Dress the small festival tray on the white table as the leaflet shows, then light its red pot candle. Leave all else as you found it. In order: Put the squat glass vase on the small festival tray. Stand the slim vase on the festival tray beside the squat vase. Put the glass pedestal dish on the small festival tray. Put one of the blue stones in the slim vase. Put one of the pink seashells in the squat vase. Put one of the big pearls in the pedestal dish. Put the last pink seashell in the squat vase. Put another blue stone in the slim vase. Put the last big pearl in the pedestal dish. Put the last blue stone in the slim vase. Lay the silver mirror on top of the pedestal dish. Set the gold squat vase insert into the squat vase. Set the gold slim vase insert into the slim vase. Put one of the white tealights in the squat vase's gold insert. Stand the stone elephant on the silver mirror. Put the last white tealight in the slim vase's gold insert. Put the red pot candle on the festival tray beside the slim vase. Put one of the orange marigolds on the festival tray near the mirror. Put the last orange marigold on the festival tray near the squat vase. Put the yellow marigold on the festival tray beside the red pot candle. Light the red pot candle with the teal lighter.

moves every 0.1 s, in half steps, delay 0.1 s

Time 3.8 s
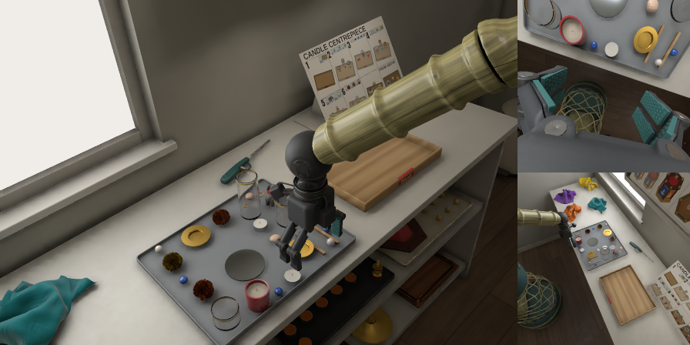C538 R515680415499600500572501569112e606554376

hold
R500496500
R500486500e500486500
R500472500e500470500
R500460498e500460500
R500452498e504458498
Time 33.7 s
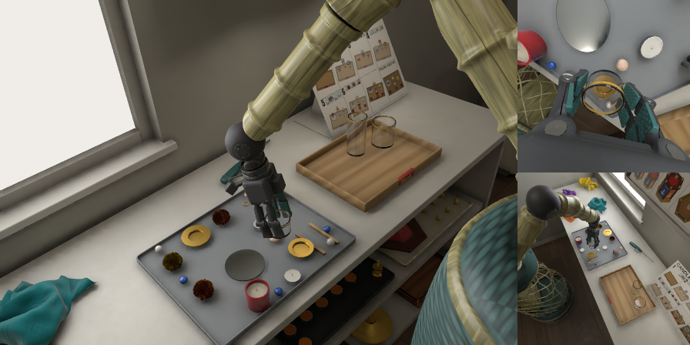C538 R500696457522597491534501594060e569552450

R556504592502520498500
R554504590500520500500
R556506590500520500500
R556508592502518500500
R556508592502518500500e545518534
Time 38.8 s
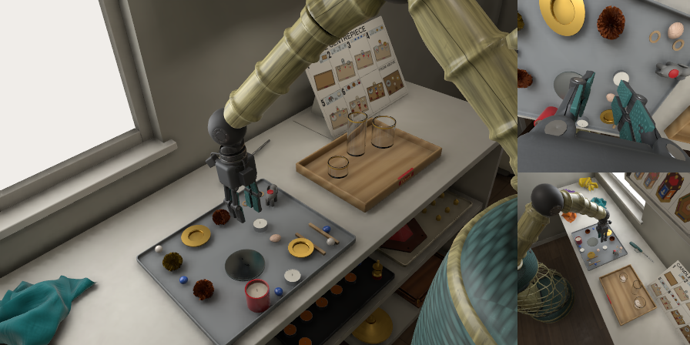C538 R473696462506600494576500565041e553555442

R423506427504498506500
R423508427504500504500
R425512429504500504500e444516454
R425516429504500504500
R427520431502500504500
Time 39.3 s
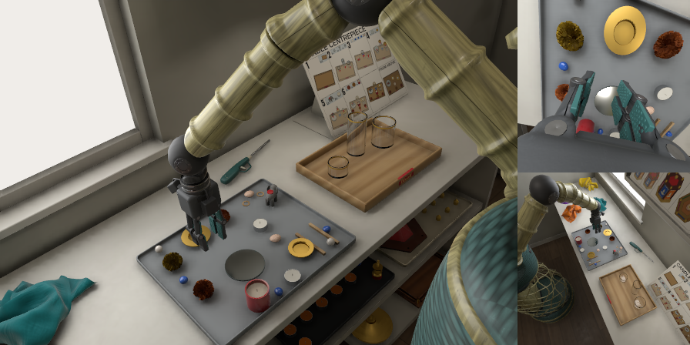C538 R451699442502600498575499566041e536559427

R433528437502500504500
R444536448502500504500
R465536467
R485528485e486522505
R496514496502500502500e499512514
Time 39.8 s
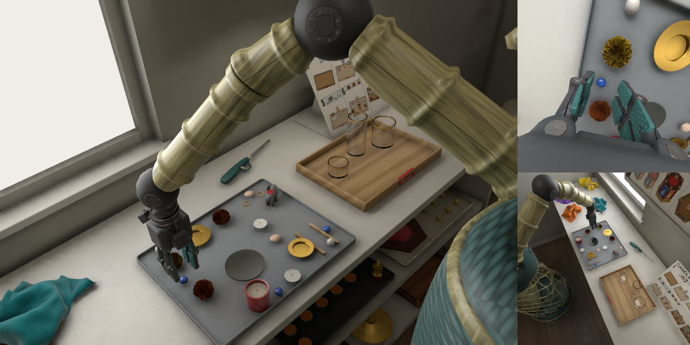C538 R439707431501600500575500566041e525567420

Re502502508
hold
hold
R502510498
R502520498
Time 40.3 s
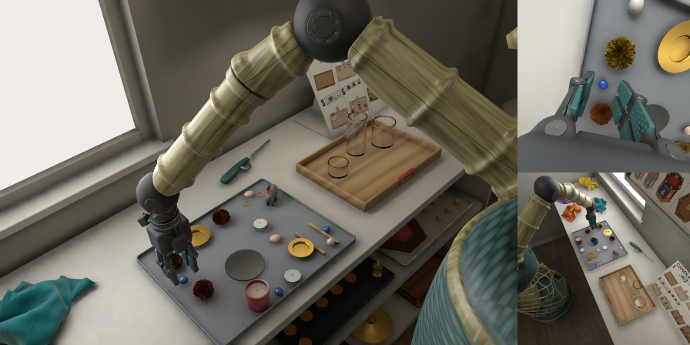C538 R439709430500600500575500566041e525568421

R500528496e495520514
R498530496e497526528
R500524500e497520520
R500512500e498508506
R500506498e498504502
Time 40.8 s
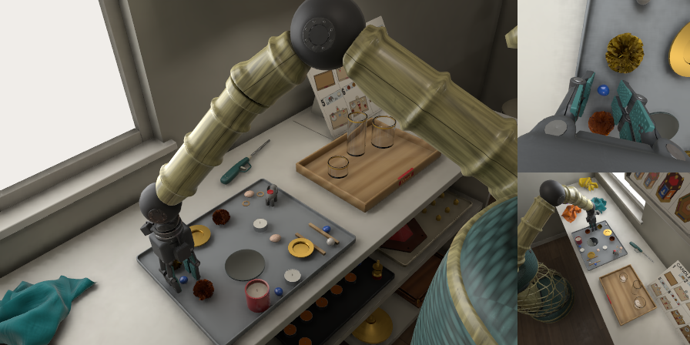C538 R439715430500600500575500566041e524572425

R500502498
hold
R502500500498500500472
hold
hold
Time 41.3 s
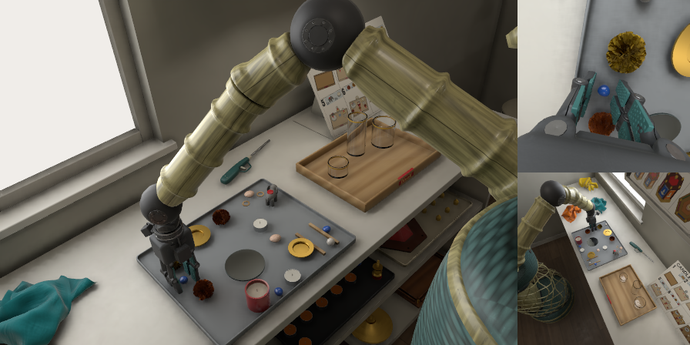C538 R439715430500600500575500566017e524573426

hold
hold
R500498500502500500495
hold
hold
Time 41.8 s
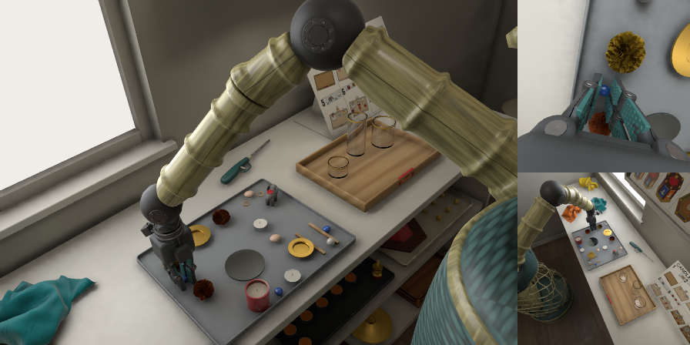C538 R439715430500600500575500566017e523572425

hold
R500484500
R504464502
R521446519
R540438540
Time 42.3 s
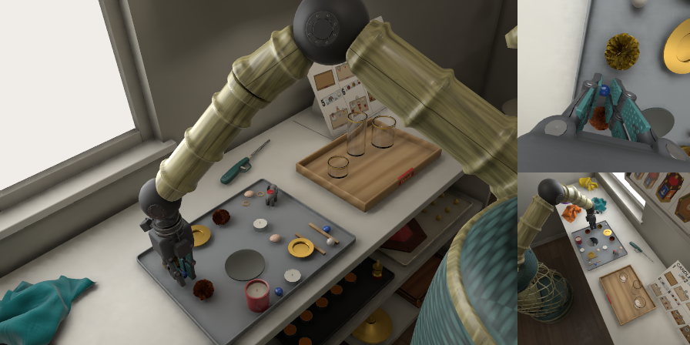C538 R441709431500600501575499566017e527567425

R555442558498500500500
R565452567
R571460571
R573462571e572468543
R573466573e572472543
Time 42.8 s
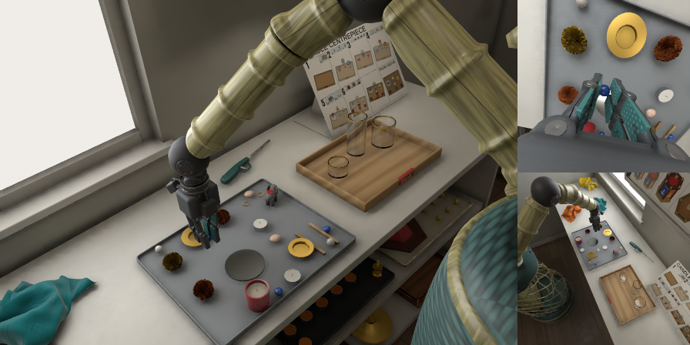C538 R458695449499600500575500566017e546556436

R573470575e570474539
R573472575e570478537
R573472573e570480535
R573474573e569484533
R573474575e571486533
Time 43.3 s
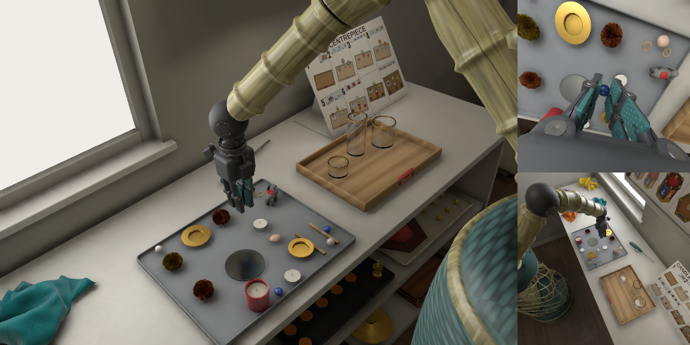C538 R479688470499600500575501566017e566550446

R575478575e571490531
R573478575500502500500e569492531
R573480575e569494529
R573480575e567496527
R575482575e567500525
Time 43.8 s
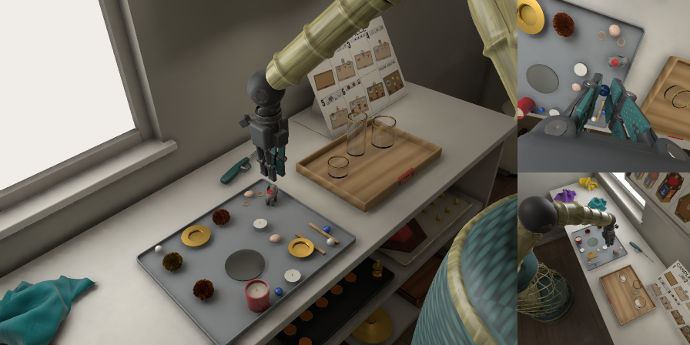C538 R502681493499600499576501566017e586548455

R573482575e567502525
R575484575e565506523
R575486577e563508521
R573488575e563510521
R575488575e561510521
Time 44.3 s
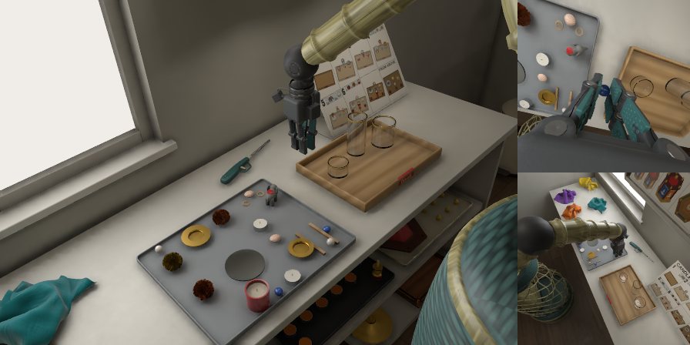C538 R521678512499600499576501566017e605550462

R573488575e559514520
R575492577e557516520
R575494577e553520520
R575496575e551522520
R573500575e547524520
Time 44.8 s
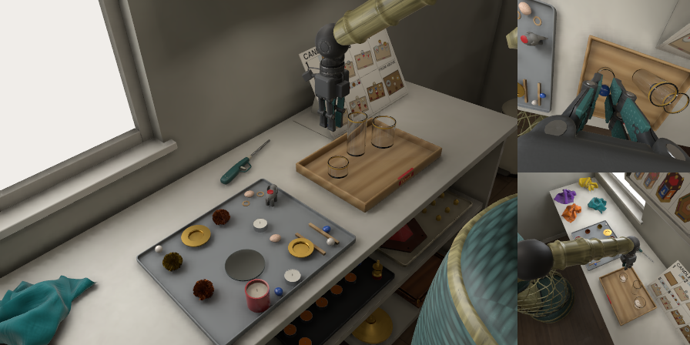C538 R542676533499600499576501565017e622555468

R573506575502502498500e543526520
R569516569
R559524560
R538526538
R517524517
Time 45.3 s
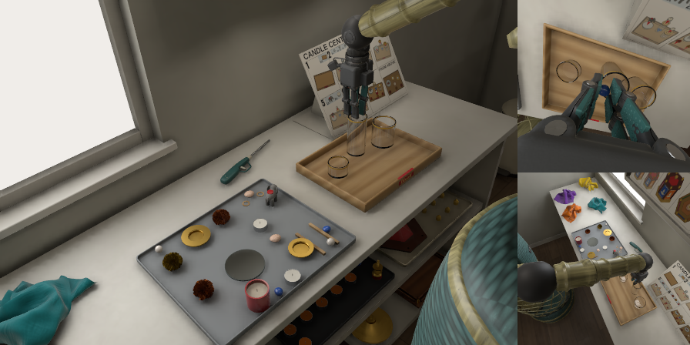C538 R559681550500600499576500565017e630563474

R504512504
hold
hold
hold
hold
hold
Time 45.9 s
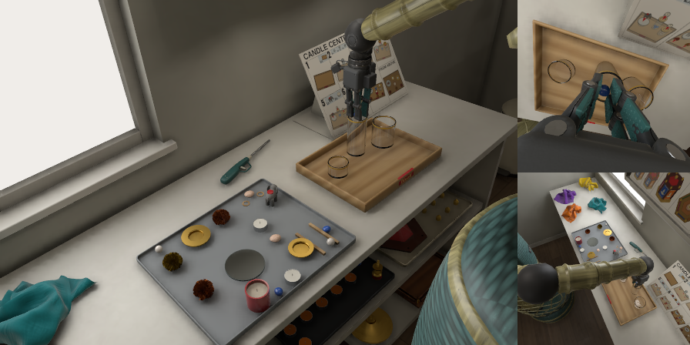C538 R560683551500600500576500565017e630564474

R498500498
hold
R498498498
hold
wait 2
R500500498500500500515
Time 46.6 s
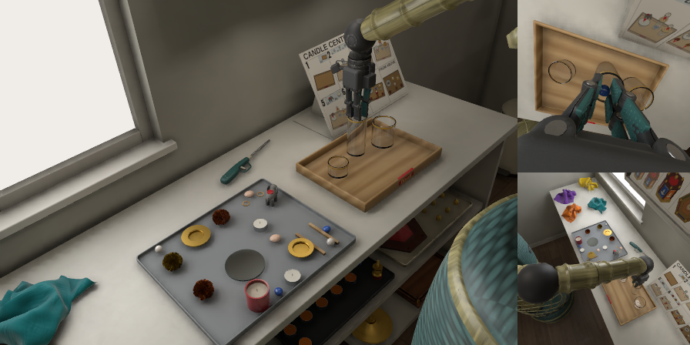C538 R560683551500600500576500565017e630564474

R500500498500500500513
hold
hold
hold
hold
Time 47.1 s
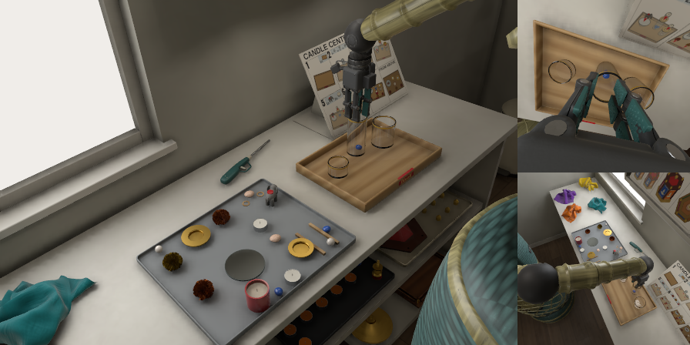C538 R560683550500600500576500565030e630564474

hold
hold
hold
hold
hold
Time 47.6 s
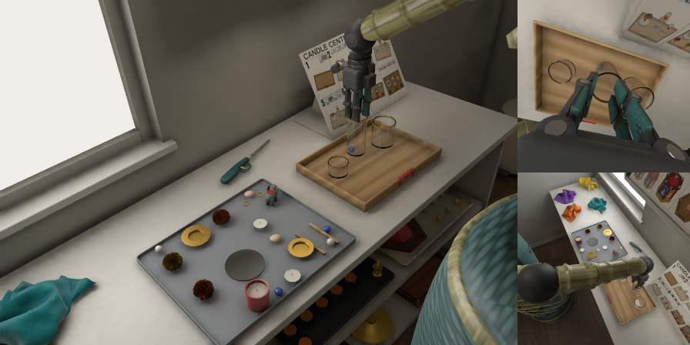C538 R560683550500600500576500565030e630564474

hold
hold
hold
hold
hold
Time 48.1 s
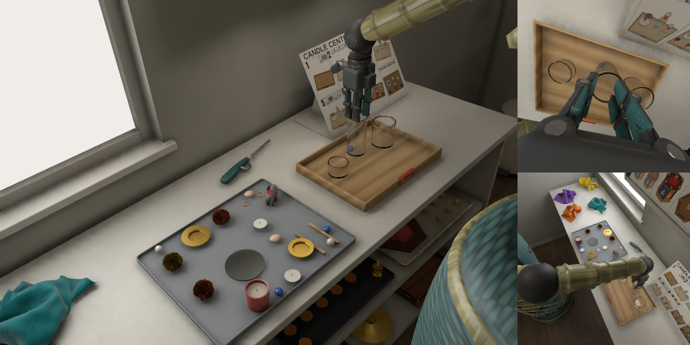C538 R560683550500600500576500565030e630564474

R492486490
R483476477
R464480447e491476482
R445492422
R436506413
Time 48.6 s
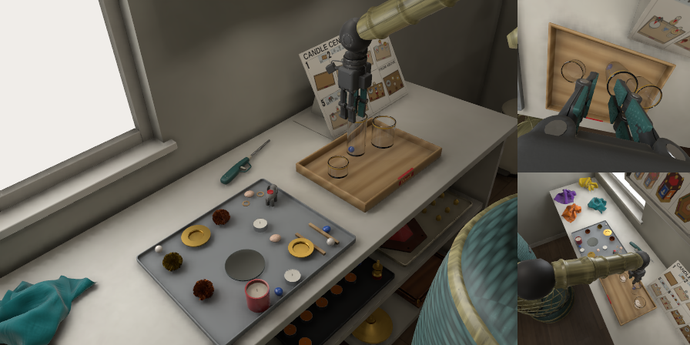C538 R552680540500600500576500565030e627558470

R436514411500498500519
R436520409e457478484
R438522411e455482486
R438524411e447484482
R436526411e441486480
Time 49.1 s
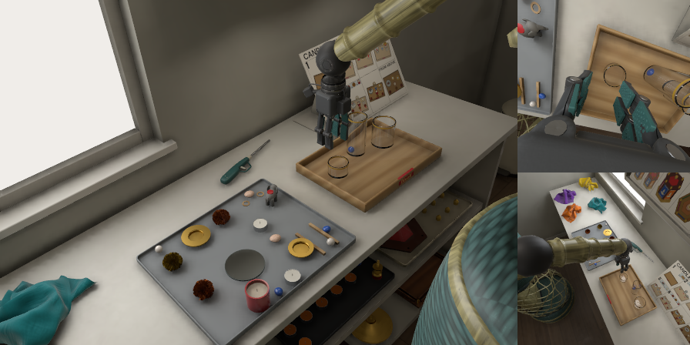C538 R534685516500600501576499565049e613552465

R436528411
R438528413
R438530415
R438532413e431498481
R438534413
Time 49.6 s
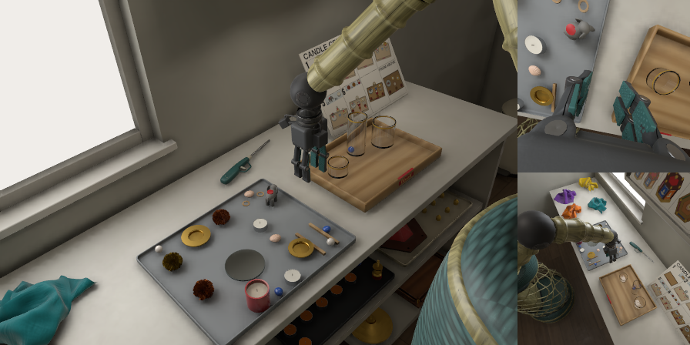C538 R515695489500600501576499565049e593549458

R438534415
R438534413
R440534414
R443534420498498502500e431512475
R449534428e439516479
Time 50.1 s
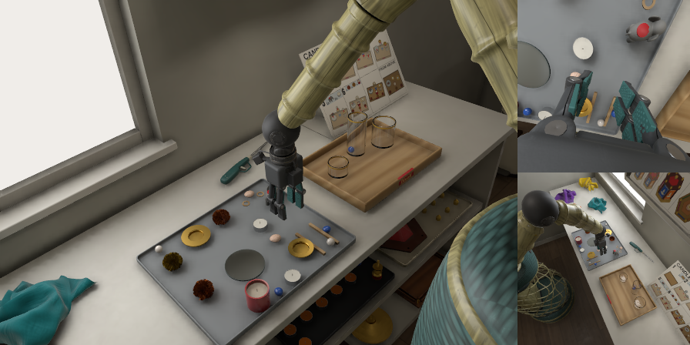C538 R500703468500600500575500566049e570550449

R464528447e451514482
R479518469500500500500e470510489
R491508486
hold
hold
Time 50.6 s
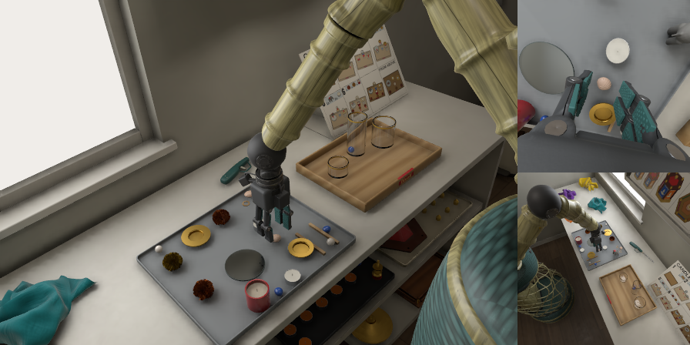C538 R494708460500600500575500566049e563552446

R500498500
R500500500
R500510500
R500520500
R498530500
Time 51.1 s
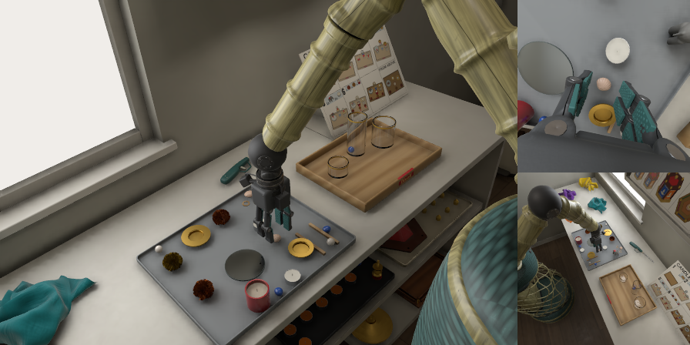C538 R494710461500600500575500566049e561553447

R498532500
R500524500
R500514500
hold
hold
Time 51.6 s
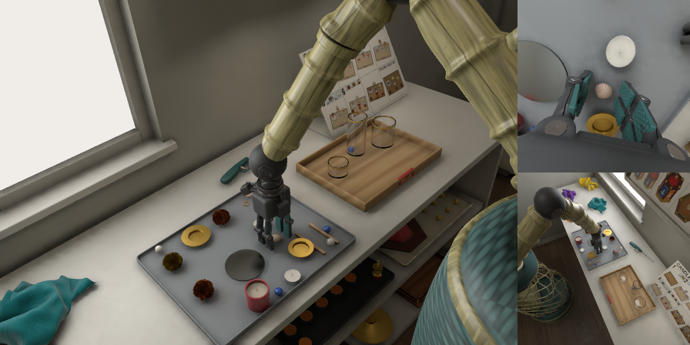C538 R494716461500600500575500566049e558557448

R500500500500500500471
hold
hold
hold
hold
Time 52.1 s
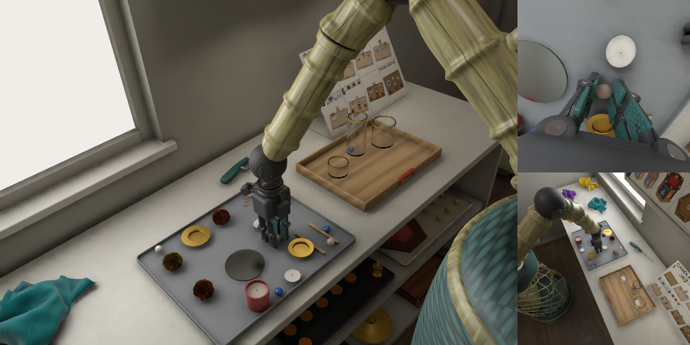C538 R494716461500600500575500566026e558557448

hold
R500498500500500500492
hold
hold
R502500500
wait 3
R504484504
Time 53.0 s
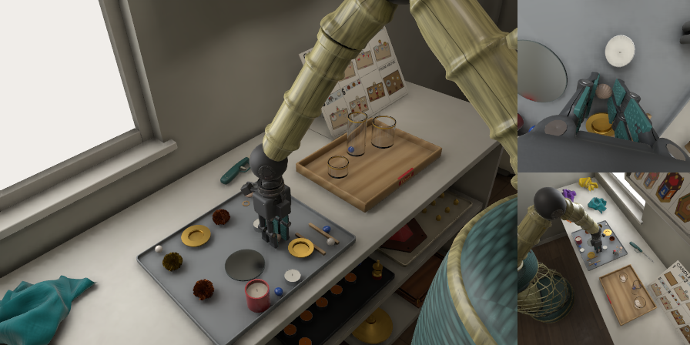C538 R495716461500600500575500566026e558557448

R511466514
R530450535
R548444556e581472527
R561444567e593476532
R563448573e593480528
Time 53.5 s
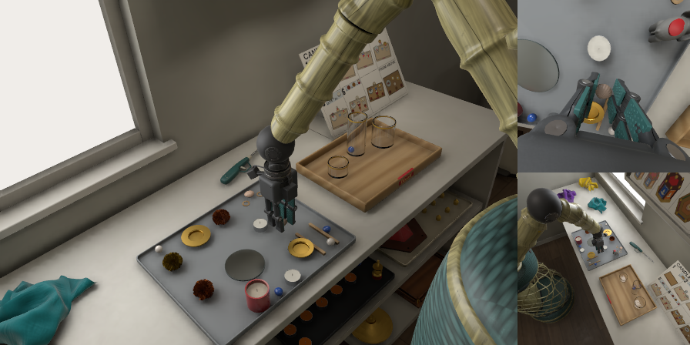C538 R504703472499600500575500566026e575550452

R563450573e589484524
R565452575e587488520
R565456577e585492518
R565458577e583496516
R565458577e579498515
